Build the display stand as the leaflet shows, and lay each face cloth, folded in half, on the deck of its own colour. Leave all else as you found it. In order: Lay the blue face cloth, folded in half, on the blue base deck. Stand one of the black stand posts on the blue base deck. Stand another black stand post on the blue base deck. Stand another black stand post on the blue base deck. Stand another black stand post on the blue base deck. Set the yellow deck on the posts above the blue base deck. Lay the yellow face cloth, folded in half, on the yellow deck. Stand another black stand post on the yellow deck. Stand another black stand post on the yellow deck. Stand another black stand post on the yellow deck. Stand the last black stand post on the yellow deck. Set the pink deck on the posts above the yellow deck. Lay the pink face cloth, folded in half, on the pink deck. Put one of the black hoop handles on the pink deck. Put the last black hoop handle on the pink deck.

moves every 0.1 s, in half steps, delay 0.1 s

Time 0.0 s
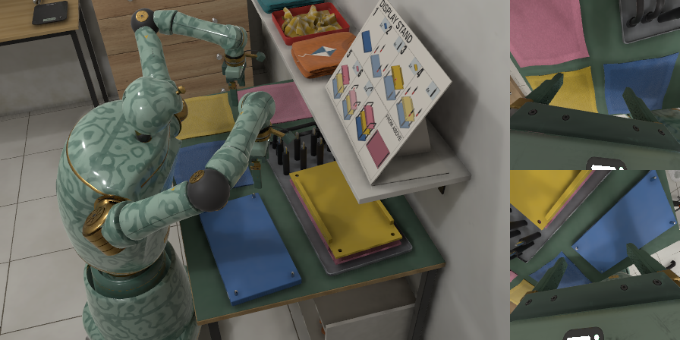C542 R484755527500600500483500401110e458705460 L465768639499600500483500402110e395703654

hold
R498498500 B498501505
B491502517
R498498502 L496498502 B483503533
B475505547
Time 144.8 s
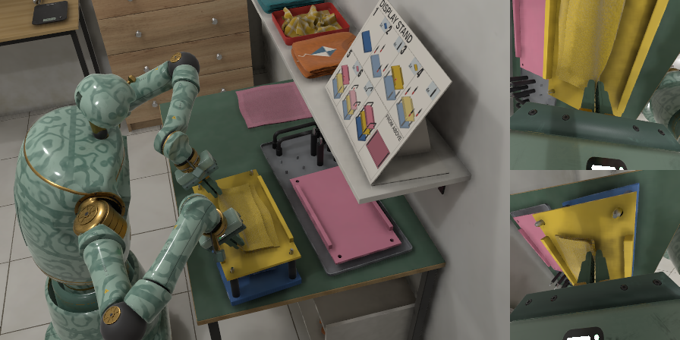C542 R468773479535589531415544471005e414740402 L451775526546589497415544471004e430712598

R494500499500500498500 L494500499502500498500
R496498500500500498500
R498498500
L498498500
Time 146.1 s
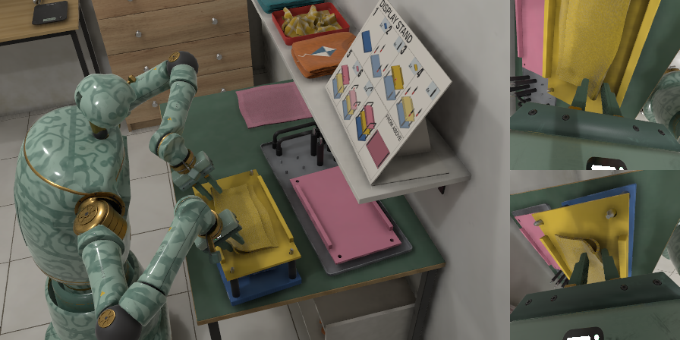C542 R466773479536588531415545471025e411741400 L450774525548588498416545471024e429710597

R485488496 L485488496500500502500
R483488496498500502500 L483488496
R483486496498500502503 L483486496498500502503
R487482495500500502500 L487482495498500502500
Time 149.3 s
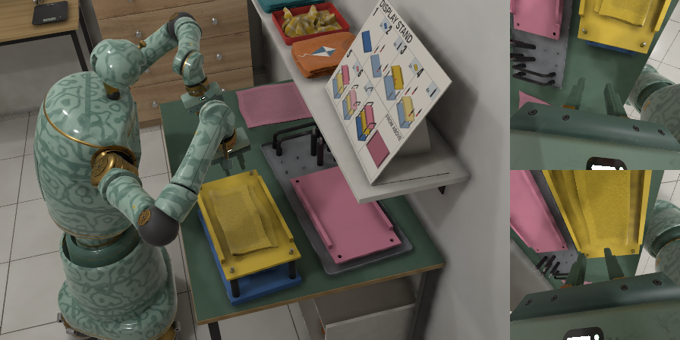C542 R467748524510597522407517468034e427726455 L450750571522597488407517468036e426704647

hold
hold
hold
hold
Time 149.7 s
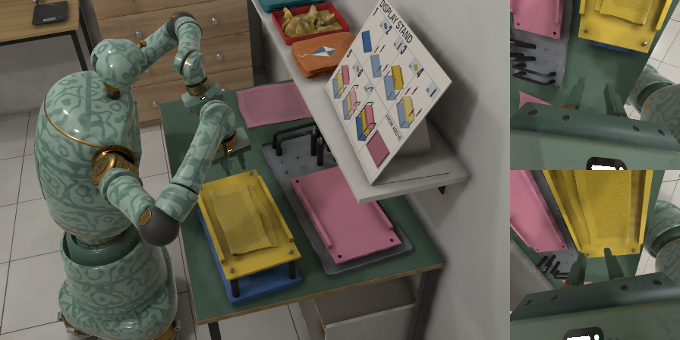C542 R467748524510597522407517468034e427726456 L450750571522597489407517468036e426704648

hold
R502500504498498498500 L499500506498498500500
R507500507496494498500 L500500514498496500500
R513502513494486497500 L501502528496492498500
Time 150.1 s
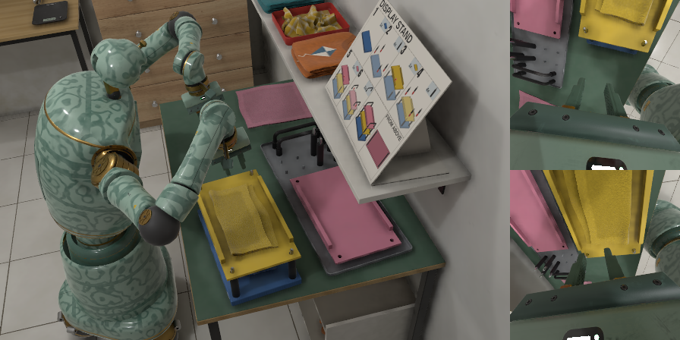C542 R467748524511597522407517467034e428726456 L450750571522597488407517467036e426704648

R520504518489480493500 L500504538492490499500
R527506523487476491500 L501506548490488499500
R529506525485474492500 L502506554490484497500
R531506525485474490500 L502506556490484497500
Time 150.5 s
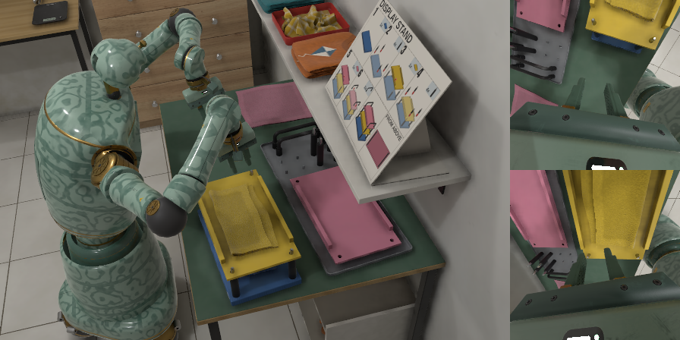C542 R471749527511598517412518456034e432723461 L450751577523596485409516461036e424706658

R531506527485474490500 L502504556488484499500
R531506527485472490500 L502506556488484499500
R531506527485472490500 L505506558490484497500
R531506527487474489500 L502506556490484499500
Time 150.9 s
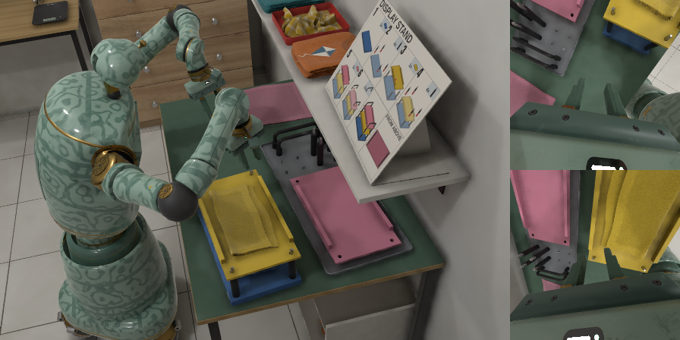C542 R479751534517598507427517434034e439719468 L451752592527594479416512447036e420710673

R533506526485472490500 L502506556490484499500
R533506526485472490500 L502506556490484497500
R531504527485472490500 L502504556490484499500
R531504525485472490500 L502504556490484499500
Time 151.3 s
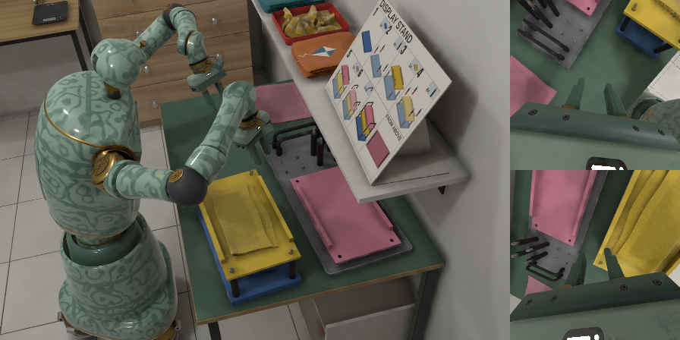C542 R485753539522598501442514420034e444716476 L452754602531592475422509438036e413715686

R533504526485474490500 L502506556490484497500
R531506527485474492500 L502506556490484497500
R531506529487472491500 L505506558488484499500
R532510531487472489500 L506506556490484499500
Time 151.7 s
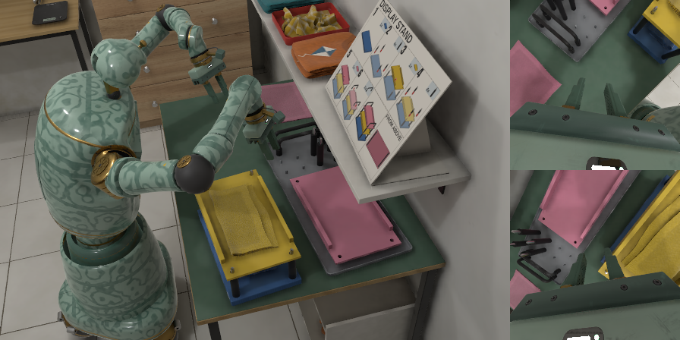C542 R494754546530595494463506407034e448713484 L453756617536589472432504427036e404721697

R534514536488474487500 L508508553492484497500
R535522544494474487500 L510510553493482493500
R534526551501474488500 L514512553495482492500
R532530553503474488500 L516514553497482492500
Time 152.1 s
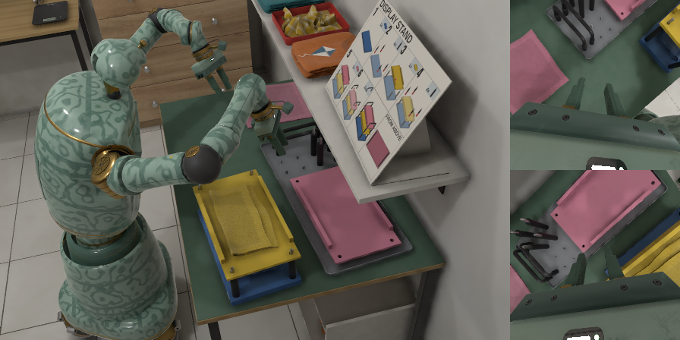C542 R502758554540592494484500401034e452714491 L455758629543585470442500418036e395727705

R534532554500474486500 L518514552497480490500
R535532556500474486500 L518512552497480490500
R533532557502474486500 L518512552495480492500
R532534555503476488500 L518514552497480492500
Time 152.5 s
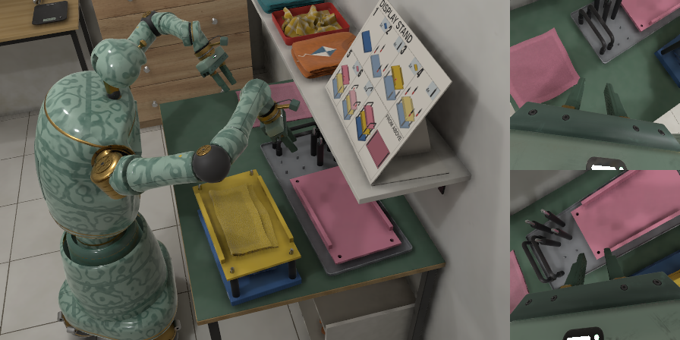C542 R509765567548587503504501400034e456719497 L459761641552582475455501411036e387732710

R532532555503476488500 L516514553497480490500
R530530553503476488500 L516512549497482490500
R527526547503478488500 L513510543497484492500
R522522538503482490500 L512508535497486494500
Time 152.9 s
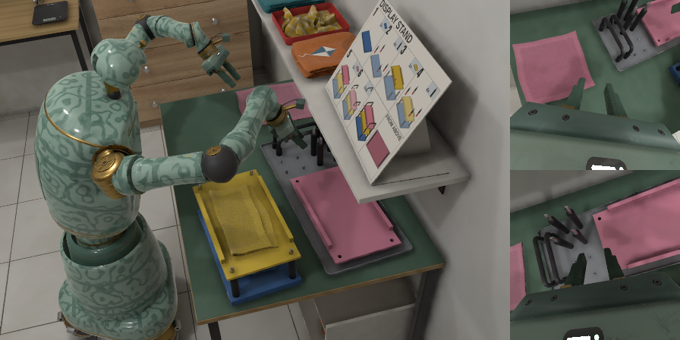C542 R516772578554583512520501402034e460726504 L463764651559578480467501406036e380737713

R518516530501486492500 L509506529498488496500
R510510521501490494500 L504502520500492496500
R505504511 L501502510500496498500
R502500504 L500500504
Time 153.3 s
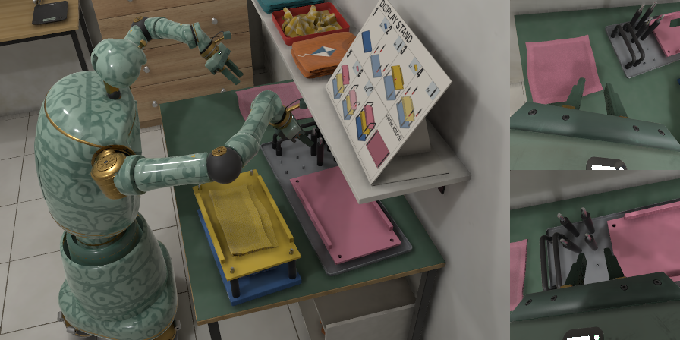C542 R521777586557579520533500406034e462730508 L466766658564575485477500403036e377739714

R500500500500498500500
hold
hold
R500502502
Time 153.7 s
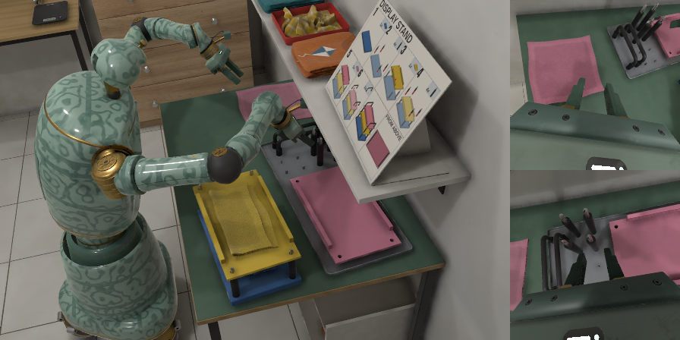C542 R521777587558579521535500406034e462730508 L466766659565575485478500403036e376739714

R504508504
R511514505
R515520506
R517524508
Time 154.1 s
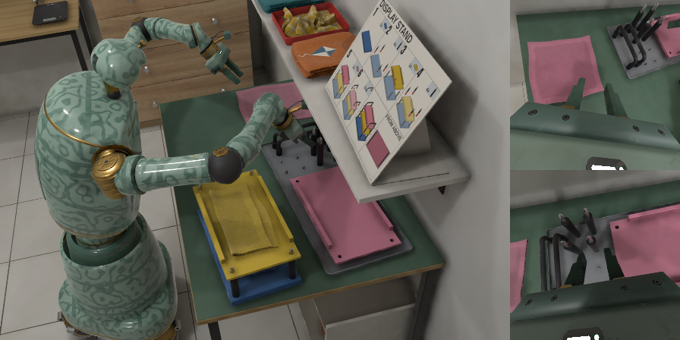C542 R523779587557579521535500406034e462732509 L466766659565575485478500403036e376739714

R517526510
R519524510
R519524510
R517526508
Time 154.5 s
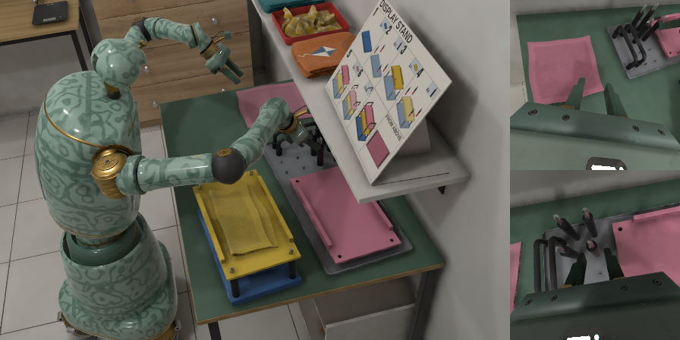C542 R527785590557579521535500406034e463735513 L466766659565575485478500403036e376739714

R517524508
R517524508
R515520508
R511516507
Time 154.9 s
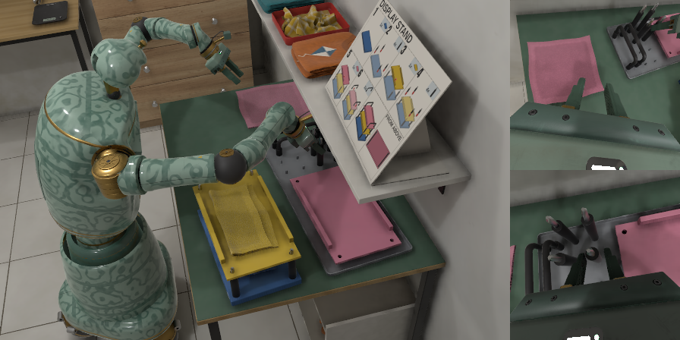C542 R531791592557579521535500406034e464740517 L466766659565575485478500403036e376739714

R508512503
R506508503
R502504502
R500500500
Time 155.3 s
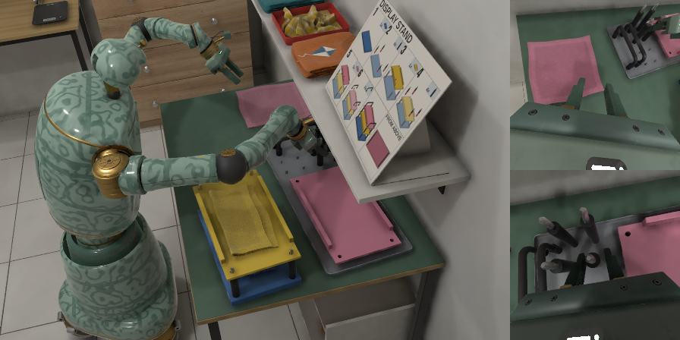C542 R533794593557579521535500406034e464742520 L466766659565575485478500403036e376739714

hold
hold
R498498500500500498466
hold
R500498498
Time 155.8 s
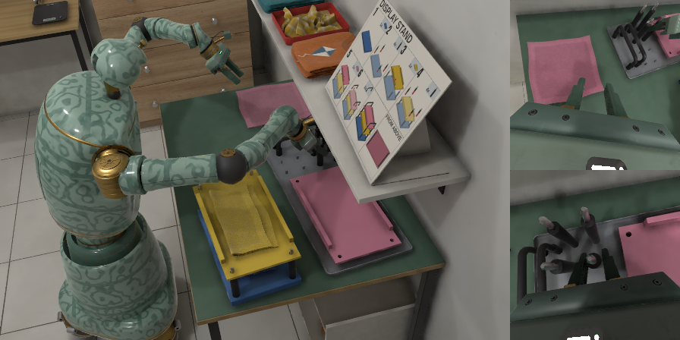C542 R534795593558579521535500406021e464742520 L466766659565575485478500403036e376739714

hold
hold
hold
R498494500
R498490500
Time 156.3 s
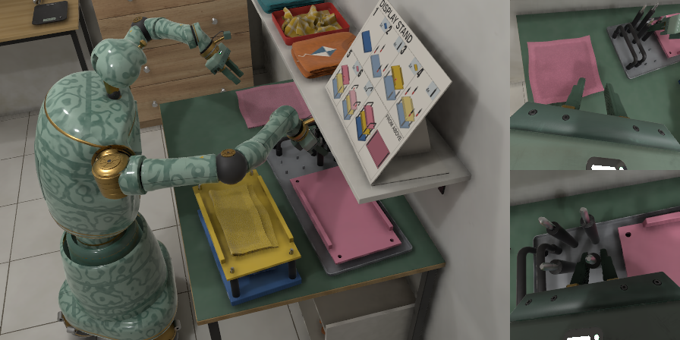C542 R534795593558579521535500406021e464742520 L466766659565575485478500403036e376739714

R496482498
R494476497
R485470494
R475466491
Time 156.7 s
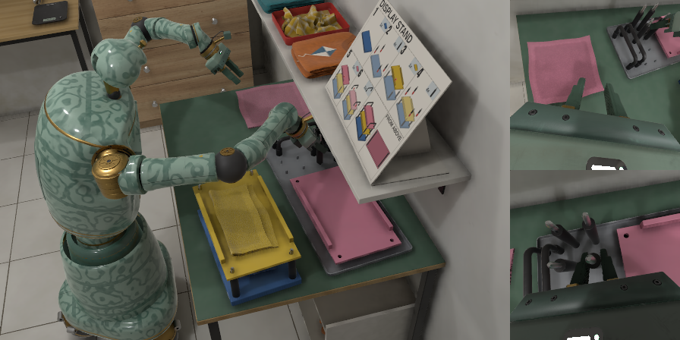C542 R533791593558578521535500406021e464740519 L466766659565575485478500403036e376739714

R466464486
R460462484
R458460481500502502500
R455456477500504502500
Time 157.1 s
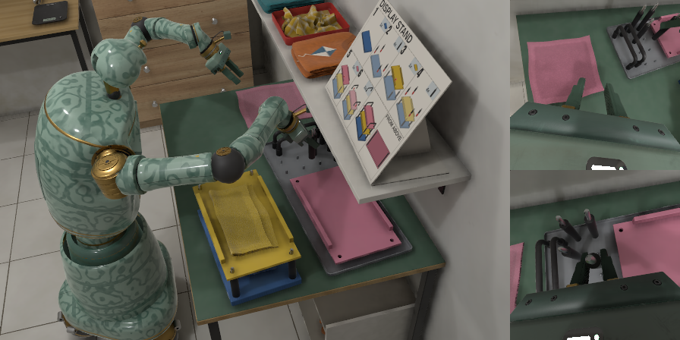C542 R525783589558578521535500406021e463734513 L466766659565575485478500403036e376739714

R455450473500506500500
R456448471500506500500
R460448466500508500500
R463448460500510502500
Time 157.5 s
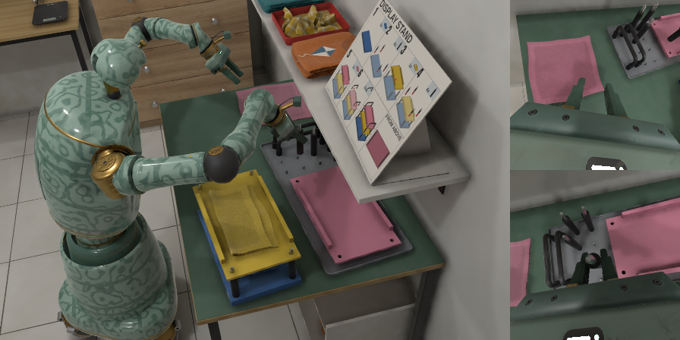C542 R515772583559578519530500405021e460727505 L466766659565575485478500403036e376739714

R472452447500510502500
R479458436500514500500
R484460427498516500500e476482450
R486460425498516500500
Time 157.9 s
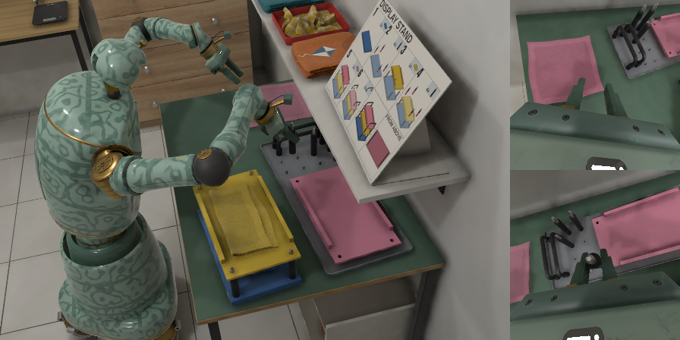C542 R510763573560578515523501403021e456720495 L466766659565575485478500403036e376739714

R487462423500516500500
R487464423500516502500
R489470419500516502500
R491478417498516500500
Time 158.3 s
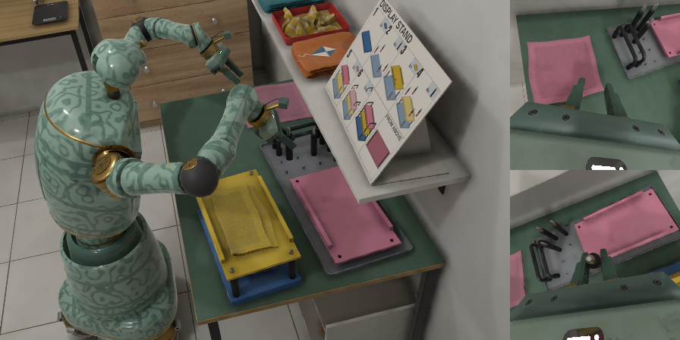C542 R507754554561579507510501401021e449717484 L466766659565575485478500403036e376739714

R494486412498514500500
R494492412500514500500
R494498410500514500500
R494498410500514500500
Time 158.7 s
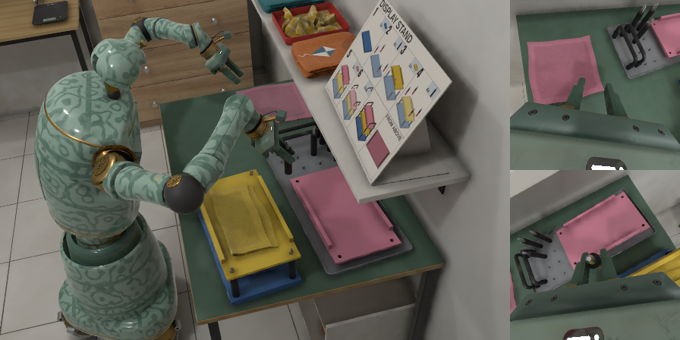C542 R506752535562578500499501400021e441718471 L466766659565575485478500403036e376739714

R494498412498514500500
R494496410498514500500
R494498410500514500500
R494498410500514500500
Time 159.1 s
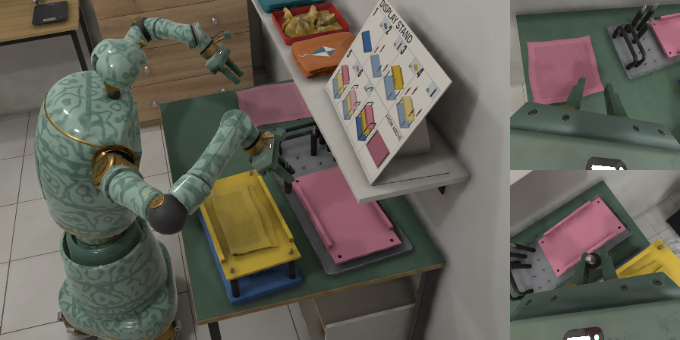C542 R505752517562579494490500400021e432723461 L466766659565575485478500403036e376739714

R494500414498514500500
R495500420498514500500
R500502426500512500500
R500506430500510500500
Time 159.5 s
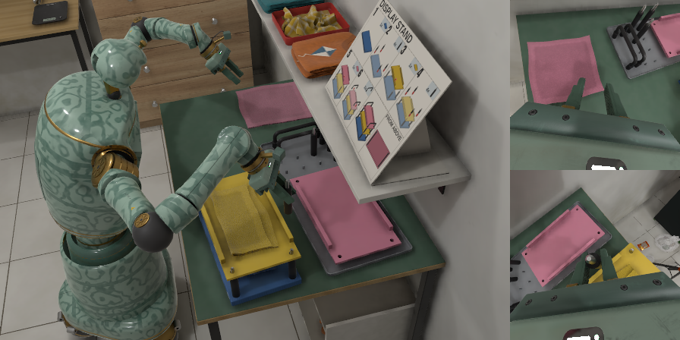C542 R504752496561579487479500402021e424728453 L466766659565575485478500403036e376739714

R501508436500508500500
R499506442500508500500
R500506450498506500500
R499504458498506500500
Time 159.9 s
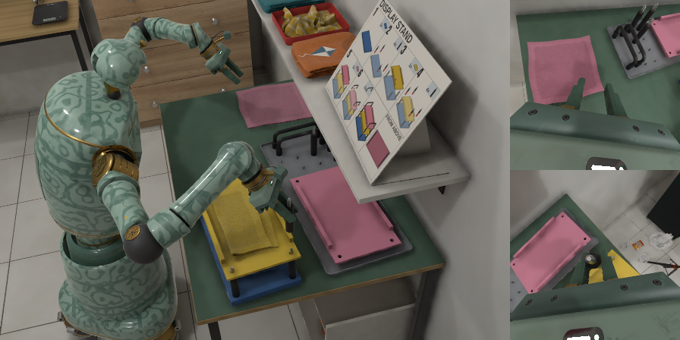C542 R504754482559579484473501404021e418734449 L466766659565575485478500403036e376739714

R500502466
R499502474500504498500
R500502482
R499500490500502500500
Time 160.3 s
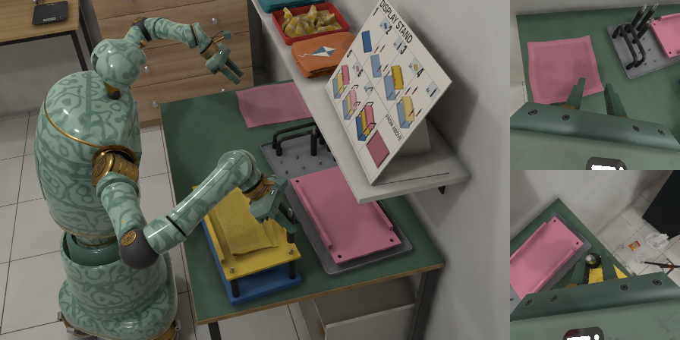C542 R505755475559578482470500405021e415736448 L466766659565575485478500403036e376739714

hold
hold
R500502498
R500506498
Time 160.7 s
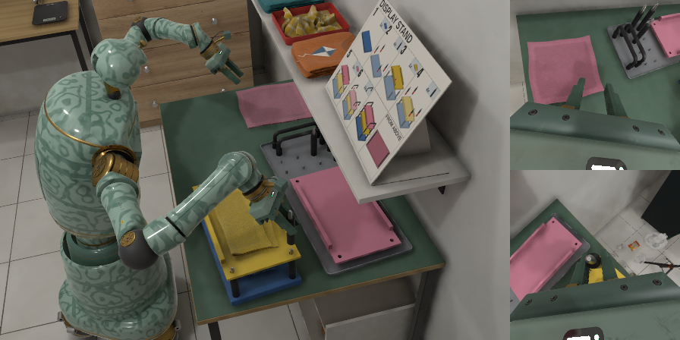C542 R505755475559578481470500405021e415737447 L466766659565575485478500403036e376739714

R498512498
R498514498
R498514498
R498514498
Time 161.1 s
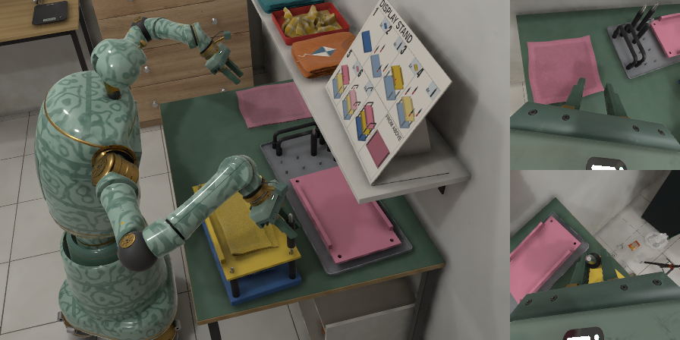C542 R505758474559578481470500405021e414738447 L466766659565575485478500403036e376739714

R498512498
R500510498
R500510500
R498510500
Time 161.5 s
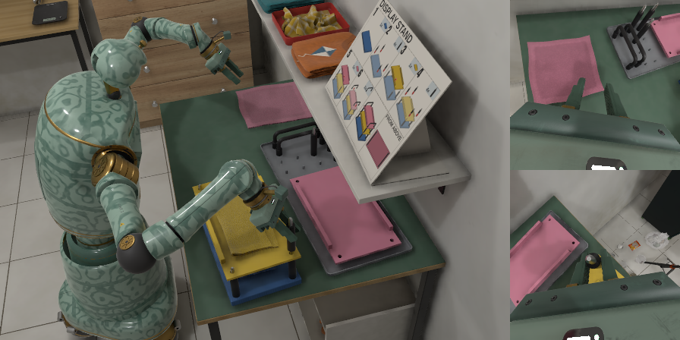C542 R505761474559578481470500405021e414739447 L466766659565575485478500403036e376739714

R498508500
hold
R498500500
hold
